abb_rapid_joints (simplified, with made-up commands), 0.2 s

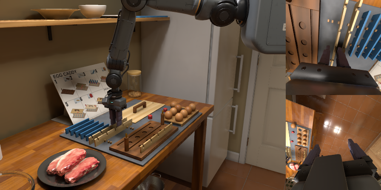R joints 153 4 -134 116 -30 43 -159, 390 -29 443, 0 0 -100, 0 -100 0, 94. L joints 26 105 -101 93 -15 11 55, 73 683 77, -1 0 -100, 49 87 -1, 24. Torso joints 774. Base. Camera -1011 487 559, 95 6 -30, 6 -100 -1
T_ROB_R: MoveAbsJ [153.1,3.7,-134.1,116.3,-29.7,42.6,-159.4], v10, fine, tool0;
T_ROB_R: g_MoveTo 94.0;
T_ROB_L: MoveAbsJ [25.6,104.8,-101.0,92.9,-15.5,10.7,54.7], v10, fine, tool0;
T_ROB_L: g_MoveTo 24.3;
Set_torso [773.7];
Set_base [0.0,0.0,0.0];

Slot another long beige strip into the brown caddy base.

T_ROB_L: MoveAbsJ [25.5,103.2,-101.2,90.4,-15.3,11.5,54.7], v60, fine, tool0;
Set_base [0.1,0.1,0.0];
